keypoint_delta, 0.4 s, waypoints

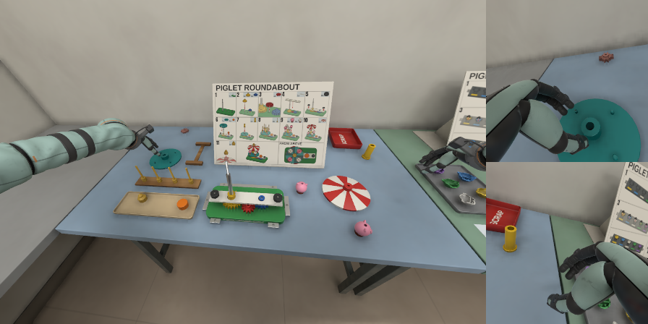R 527 384 376, -30 92 25, 65 0 76, 33, tips 12 17 104, 20 62 105, 5 62 105. L -371 411 549, 32 92 22, 58 -1 -82, 41, tips 12 -12 105, 20 -66 105, 5 -66 105. Base. Head 11 26. Camera 468, -3 67 74, 100 5 0

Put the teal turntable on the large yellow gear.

R500500500497500497503500503t499500500i500501500m500500500 L512525506502499496497499504t500500500i500500500m500500500 B500500500
